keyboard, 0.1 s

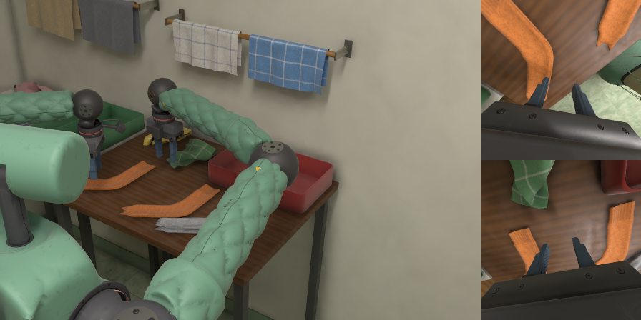R -217 817 1505, 0 100 -1, 83 0 -56, 45. L -412 817 1406, 0 100 -1, 0 -1 -100, 45. Camera 903, 1 48 88, 100 -2 0

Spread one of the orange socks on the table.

R> a14 f3 w10 L> a14 f3 w10
